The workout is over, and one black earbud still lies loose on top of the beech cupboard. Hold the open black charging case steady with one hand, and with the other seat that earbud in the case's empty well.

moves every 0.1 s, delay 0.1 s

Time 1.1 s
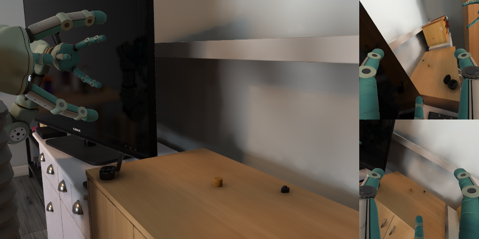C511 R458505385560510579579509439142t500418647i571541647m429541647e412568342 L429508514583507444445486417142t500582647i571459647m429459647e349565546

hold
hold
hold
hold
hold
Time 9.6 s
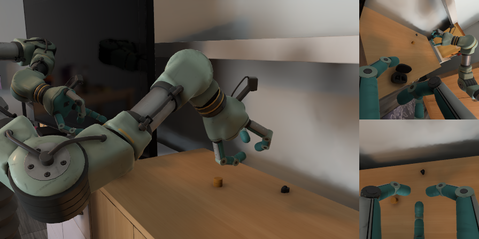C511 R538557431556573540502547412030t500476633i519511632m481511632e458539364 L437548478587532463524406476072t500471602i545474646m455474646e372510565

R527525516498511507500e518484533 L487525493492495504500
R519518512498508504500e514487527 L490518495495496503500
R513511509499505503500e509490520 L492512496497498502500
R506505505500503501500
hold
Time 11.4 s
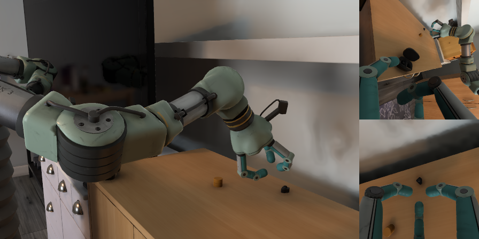C511 R549567437554579530483545412030t500477633i520511632m480511632e465532374 L432558476587534465531406487072t500471602i545474646m455474646e371522563

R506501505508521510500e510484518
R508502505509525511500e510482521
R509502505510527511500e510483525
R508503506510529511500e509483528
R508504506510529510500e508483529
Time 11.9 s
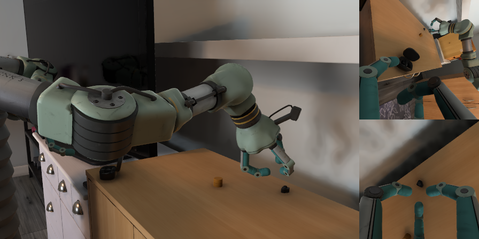C511 R553569439550584523448550431031t500477633i520511633m480511633e469525382 L432558476587534465531406487072t500471602i545474646m455474646e371522563

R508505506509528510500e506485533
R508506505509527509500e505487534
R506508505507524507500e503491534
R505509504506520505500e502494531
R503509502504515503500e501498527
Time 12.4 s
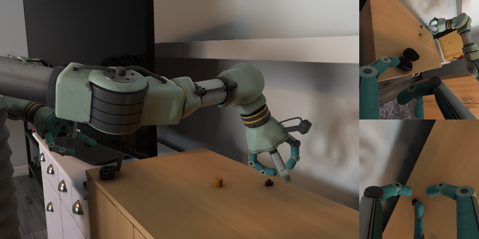C511 R557573441545588514419547466031t500477633i520511633m480511633e471520395 L432558476587534465531406487072t500471602i545474646m455474646e371522563

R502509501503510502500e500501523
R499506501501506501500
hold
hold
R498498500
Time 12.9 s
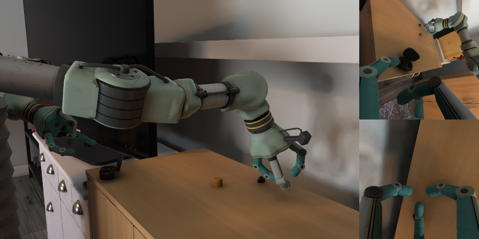C511 R558577442544589511414546478031t500477633i520511633m480511633e471520399 L432558476587534465531406487072t500471602i545474646m455474646e371522563

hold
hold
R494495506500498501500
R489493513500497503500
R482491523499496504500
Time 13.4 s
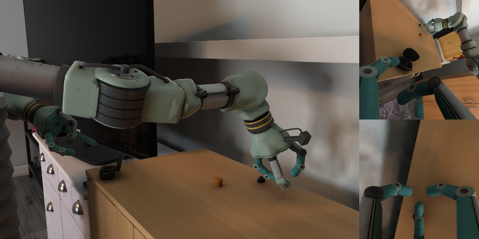C511 R557576443544589512414545477031t500477633i520511633m480511633e471519400 L432558476587534465531406487072t500471602i545474646m455474646e371522563

R477493529498495505500
R477498530498494505500
R480501527498495505500
R485504520499496504500
R488504514499497503500
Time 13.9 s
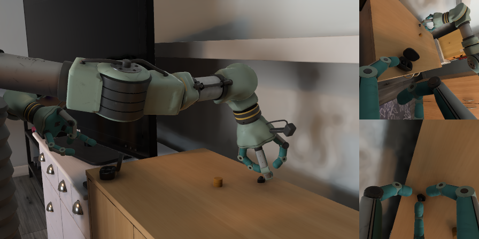C511 R549576455536593512413538470031t500477633i520511633m480511633e470518407 L432558476587534465531406487072t500471602i545474646m455474646e371522563

R492503507
hold
hold
hold
hold
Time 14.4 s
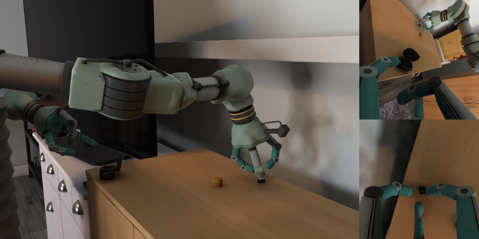C511 R547577458534593513413536467031t500477633i520511633m480511633e470518408 L432558476587534465531406487072t500471602i545474646m455474646e371522563

hold
R497498499
R497498498
hold
hold
hold
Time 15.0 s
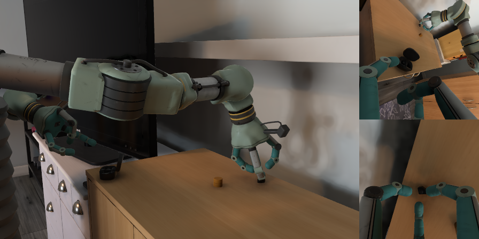C511 R547577458534593513413536467031t500477633i520511633m480511633e470518408 L432558476587534465531406487072t500471602i545474646m455474646e371522563

hold
R497500499
R497502499
R497504499
R497505499
R497505500
R498505499
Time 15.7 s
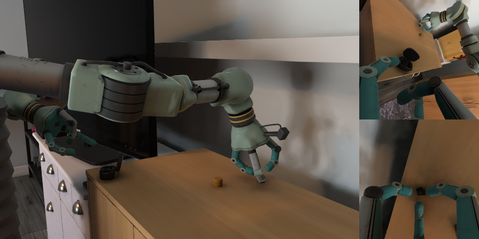C511 R547579457534593513413536467031t500477633i520511633m480511633e470520407 L432558476587534465531406487072t500471602i545474646m455474646e371522563

R498505500
R498505499
R497505500
R498505499
R497505499
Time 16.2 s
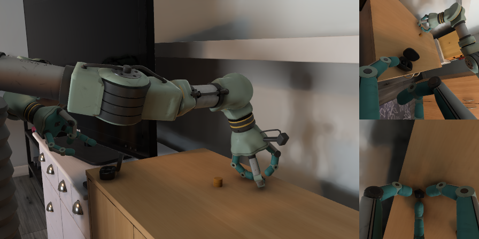C511 R547582457534593513413536467030t500477633i520511632m480511632e469521409 L432558476587534465531406487072t500471602i545474646m455474646e371522563

R497498499
Ri500501501m500501501
hold
hold
hold
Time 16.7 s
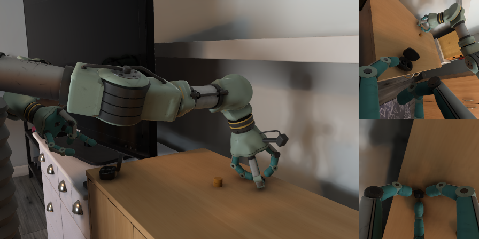C511 R547582458534593513413536467030t500477633i520511632m480511632e469521408 L432558476587534465531406487072t500471602i545474646m455474646e371522563

R498498499
hold
R498497499i500501501
hold
R498497499
Ri500500499
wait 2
Rt500505500i496497500m504497500
hold
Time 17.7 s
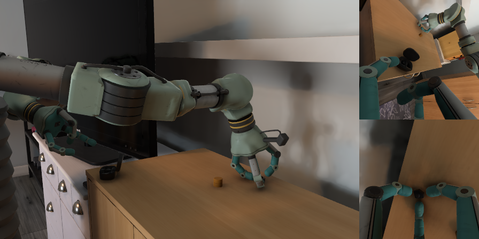C511 R547582457534593513413536467030t500477633i520512632m480511633e469521408 L432558476587534465531406487072t500471602i545474646m455474646e371522563

Rt500505500m505497500
Rt500504500i496498500m505498500
Rt500504500i496498500m505498500
Rt500504500i496498500m505497500
Rt500504500i496497500m505497500
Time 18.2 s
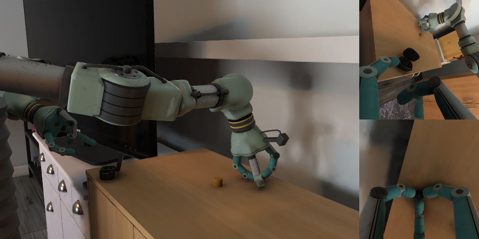C511 R547582457534593513413536467015t500485633i514508633m487508633e469521408 L432558476587534465531406487072t500471602i545474646m455474646e371522563

Rt500505500i496497500m505497500
R498499499t500501499i498499499m502499498
Rt500501497i497498497m504498496
hold
Rt500502498i498499498m503499497
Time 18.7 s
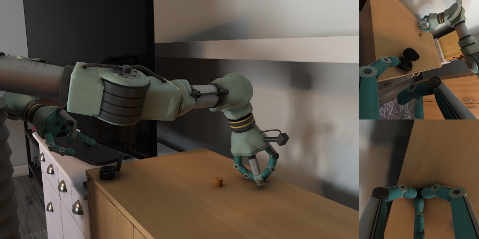C511 R547582457534593513413536467011t500486633i512507632m489506633e469521408 L432558476587534465531406487072t500471602i545474646m455474646e371522563

R497499500
hold
hold
R498499499
R498499498
R496499494
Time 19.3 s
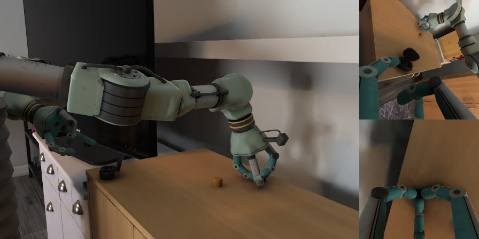C511 R547582457534593513413536467011t500486632i511507632m489506632e469521408 L432558476587534465531406487072t500471602i545474646m455474646e371522563

R492499487
R488500479
R485500472
R484500468
R483500466
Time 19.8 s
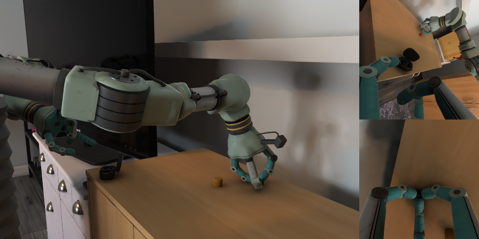C511 R543582450534593513413536467011t500486632i511507632m489506632e470523393 L432558476587534465531406487072t500471602i545474646m455474646e371522563

R482500466
R482500466
R483500467
R484500469
R486500472
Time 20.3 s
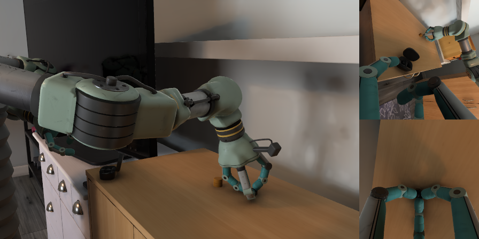C511 R536582436534593513413536467011t500486632i511507632m489506632e467524375 L432558476587534465531406487072t500471602i545474646m455474646e371522563

R488500477
R490500482
R492500488t500501500i499498499m502498499
R495500493
hold
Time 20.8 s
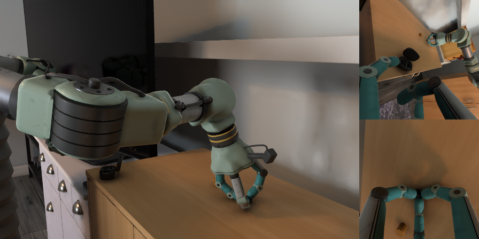C511 R532582427534593513413536467011t500486632i511506632m489506632e465523366 L432558476587534465531406487072t500471602i545474646m455474646e371522563

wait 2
Rm502499499
Rt500501500i499500500m501500500
Rt500499500i501501500m499500500
Rt500497500i502501500m498501500
Rt500496500i504502500m496502500
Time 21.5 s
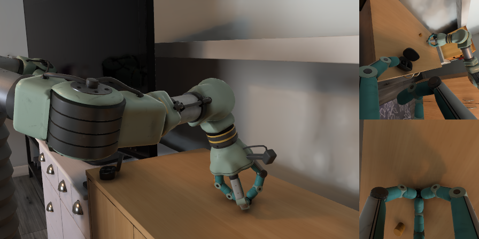C511 R532582426534593513413536468012t500485632i512506632m489506632e465523366 L432558476587534465531406487072t500471602i545474646m455474646e371522563

Rt500495500i504503500m495503500 Lt500500499
Rt500494501i505503501m494504501 Lt500501500
Rt500496501i504503501
Rm496503501 Lt500500501
hold
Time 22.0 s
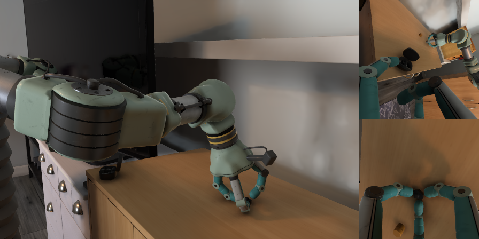C511 R532582426534593513413536467026t500478633i518510632m483510633e465523366 L432558475587534465531406487072t500472602i545474646m455474646e371522563

Rm497502500
Ri501501500m498502500 Lt500500499
R499498500 L499499500
R499496500 L500500500
R498493500 L501502499t500500501
R498489500 L503504498t500500501
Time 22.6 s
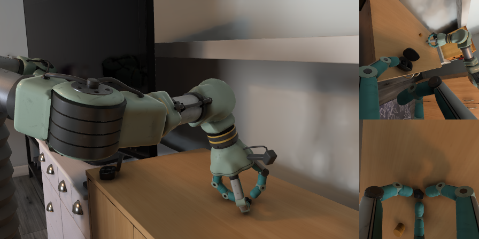C511 R532582426534593513413536467030t500477633i519511632m480512632e465523366 L433559475587534465531406487072t500472602i545474646m455474646e371522563

R498486500500502500500m501499500 L504506497
R499488501502508502500 L506507497
R500491501504516505500 L506507497t500500499
R500494502507526508500 L506508497500499500500
R500495502509535510500 L506508497
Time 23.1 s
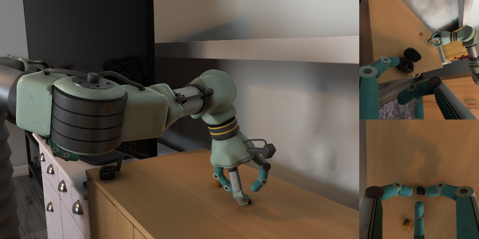C511 R532578427531594511407532484029t500477633i519511632m481511632e466521367 L436562474587534466531406487072t500472602i545474646m455474646e373524561

R499495502510542511500 L506508496
R500495501509545511500 L507507497t500500501
R500496501508546511500 L506507496
R500496501507546511500 L506507497
R499498501507547511500 L506507496t500500499
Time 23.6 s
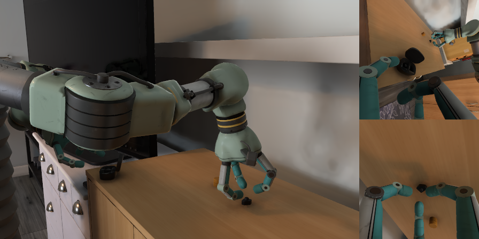C511 R532577427520598507415514550029t500477633i519511632m481511632e468522375 L439566472588534466532406487072t500472603i545474646m455474646e375527559

R499498501506547511500e506495523 L506507497
R499499501504548510500e506490523 L505506498500499500500
R499499501502547510500 L503505498t500500501
R499499501501546509500 L502503498
R499500501501543508500e504493525 L501502499
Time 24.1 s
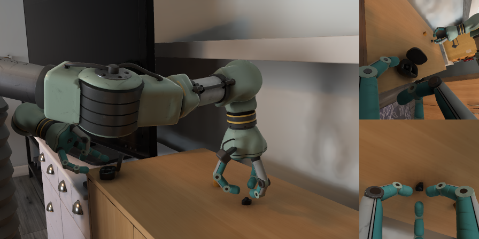C511 R532577427508600503469500595029t500477633i519511632m481511632e470519384 L442569471588534467532406487072t500472602i545474646m455474646e377529556

R499501500500538506500
R499500500499532505500 Lt500500499
R498500500499524504500
R498499500499517503500
R498499500499510501500
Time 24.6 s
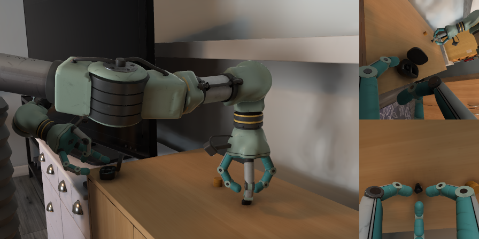C511 R532578427500600500516500599029t500477633i519511632m481511632e471517390 L442570471588534467532406487072t500471602i545474646m455474646e377530556

Lt500500501
hold
R498498500
Lt500500499
R498498500500498500500t500505499i496498500m504498500
R498500500500491500500t500506499i495497500m505497500
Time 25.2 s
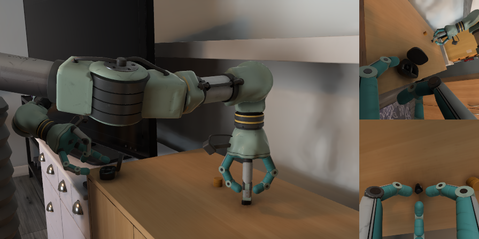C511 R533578427500600500520500598027t500479633i519511632m482511632e471517391 L442570471588534467532406487072t500471602i545474646m455474646e377529556

R498503500500484500500t500502499i497498499m503498499 Lt500500501
R498504500500484500500t500503500i497498500m503498500 Lt500500501
R498504500500490500500t500503500i496498500m504498500
R498502500
R498501500t500504500i496498500m504498500 Lt500500499
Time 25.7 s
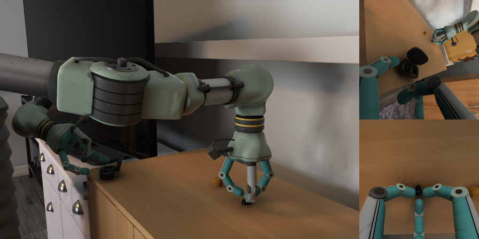C511 R533580427500600500502500600014t500485632i513507632m487507632e471518392 L442570471588534467532406487072t500472603i545474646m455474646e377529556

R498500500t500502500i499500500m501500500
R497500500t500501499i497498498m503498498
R497500500t500499500i500499500m500500501 Lt500500501
R497501500t500501500i498498499m502498499
R498501500t500502500i498499499
